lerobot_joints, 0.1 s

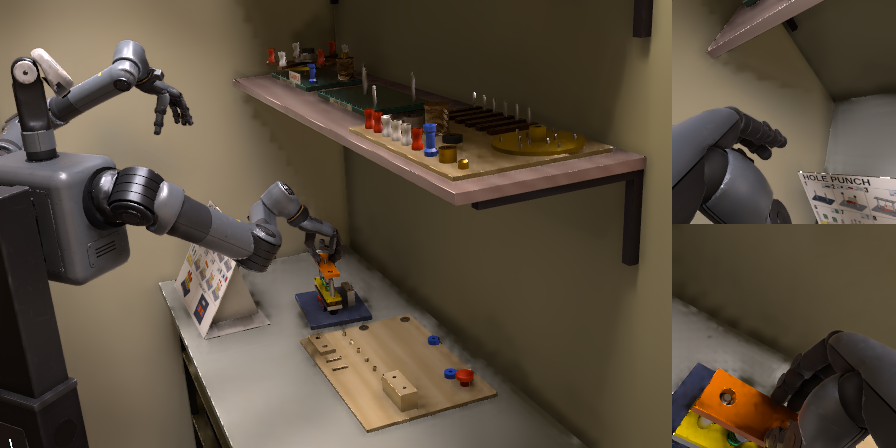R joints 41 36 -44 78 15 -86 91, 683 -278 975, 3 0 -100, 61 -79 2, 22, tips 14 28 123, 25 64 124, 6 69 124, -13 42 57. L joints 82 58 -44 117 71 -102 69, 556 87 1357, 0 0 -100, -100 0 0, 96, tips 17 13 122, 29 -106 123, 6 -107 125, -18 -107 121. Torso joints 783. Base. Camera -1045 -1360 1779, 81 49 -33, 49 -87 -7
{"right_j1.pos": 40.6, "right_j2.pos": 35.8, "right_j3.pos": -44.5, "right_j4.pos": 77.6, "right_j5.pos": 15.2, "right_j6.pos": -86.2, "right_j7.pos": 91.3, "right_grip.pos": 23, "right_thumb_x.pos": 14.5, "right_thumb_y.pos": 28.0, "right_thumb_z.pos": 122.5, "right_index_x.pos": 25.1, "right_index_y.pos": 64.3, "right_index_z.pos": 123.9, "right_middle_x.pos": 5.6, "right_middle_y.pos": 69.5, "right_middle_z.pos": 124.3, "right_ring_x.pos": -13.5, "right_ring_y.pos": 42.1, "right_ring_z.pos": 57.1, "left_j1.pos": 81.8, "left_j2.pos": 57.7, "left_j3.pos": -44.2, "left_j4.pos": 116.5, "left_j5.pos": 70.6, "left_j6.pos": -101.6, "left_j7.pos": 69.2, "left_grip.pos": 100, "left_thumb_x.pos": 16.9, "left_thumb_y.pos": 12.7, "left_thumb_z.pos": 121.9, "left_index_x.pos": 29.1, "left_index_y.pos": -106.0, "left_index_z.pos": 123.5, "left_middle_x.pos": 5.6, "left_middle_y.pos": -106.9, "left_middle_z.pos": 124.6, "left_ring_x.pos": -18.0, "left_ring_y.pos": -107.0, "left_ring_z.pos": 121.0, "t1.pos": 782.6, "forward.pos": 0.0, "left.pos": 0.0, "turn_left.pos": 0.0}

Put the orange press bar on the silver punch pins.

{"right_j1.pos": 40.3, "right_j2.pos": 35.5, "right_j3.pos": -44.8, "right_j4.pos": 77.0, "right_j5.pos": 14.7, "right_j6.pos": -85.5, "right_j7.pos": 91.6, "right_grip.pos": 8, "right_thumb_x.pos": 21.3, "right_thumb_y.pos": 61.1, "right_thumb_z.pos": 108.2, "right_index_x.pos": 23.7, "right_index_y.pos": 48.6, "right_index_z.pos": 118.0, "right_middle_x.pos": 5.6, "right_middle_y.pos": 52.2, "right_middle_z.pos": 117.4, "right_ring_x.pos": -13.3, "right_ring_y.pos": 41.8, "right_ring_z.pos": 57.3, "left_j1.pos": 81.7, "left_j2.pos": 57.8, "left_j3.pos": -44.2, "left_j4.pos": 116.6, "left_j5.pos": 70.6, "left_j6.pos": -101.6, "left_j7.pos": 69.2, "left_grip.pos": 100, "left_thumb_x.pos": 16.9, "left_thumb_y.pos": 12.7, "left_thumb_z.pos": 121.9, "left_index_x.pos": 29.1, "left_index_y.pos": -106.0, "left_index_z.pos": 123.5, "left_middle_x.pos": 5.6, "left_middle_y.pos": -106.9, "left_middle_z.pos": 124.6, "left_ring_x.pos": -18.0, "left_ring_y.pos": -107.0, "left_ring_z.pos": 121.0, "t1.pos": 782.7, "forward.pos": 0.0, "left.pos": 0.0, "turn_left.pos": 0.0}
